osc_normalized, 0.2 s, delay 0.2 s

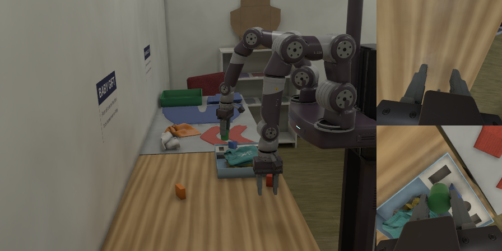R 401 -370 138, 8 -4 -100, -45 -89 0, 39. L 297 233 109, 0 1 -100, -100 1 0, 43. Base. Camera 521 1456 734, 3 -96 -29, -100 -2 -5

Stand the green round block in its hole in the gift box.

[-0.168, -0.017, -0.006, 0.001, 0.002, -0.070, 0.26, 0.000, 0.000, 0.000, 0.000, 0.000, 0.000, 0.09, 0.000, 0.000, 0.000]
